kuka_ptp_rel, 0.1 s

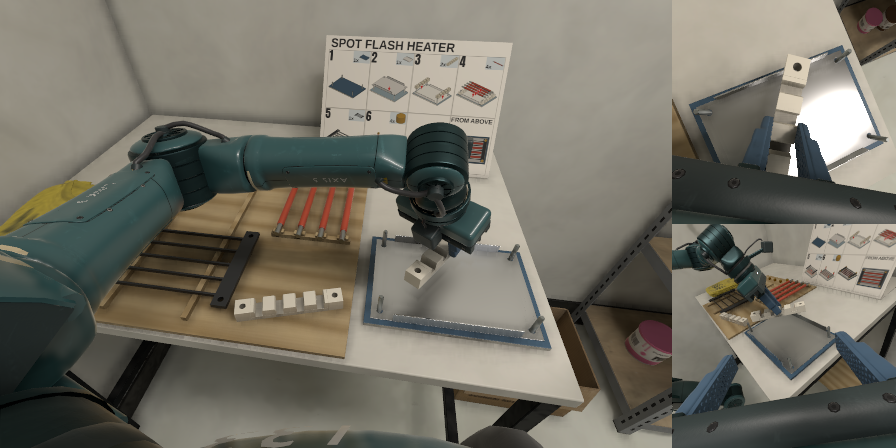R joints 17 33 17 109 -78 93 -47, 436 -244 196, 29 91 -31, 95 -30 0, 110. L joints 76 27 -78 106 -122 84 58, 499 36 99, 41 -16 -90, -32 -95 2, 25. Torso joints 338. Base. Camera 104 36 471, 66 31 -68, 43 -90 0

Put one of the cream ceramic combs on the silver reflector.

L: PTP_REL {A1 0.19, A2 -3.80, A3 -0.30, A4 -3.00, A5 -1.37, A6 1.74, A7 4.30}
L: GRIP(0.0)
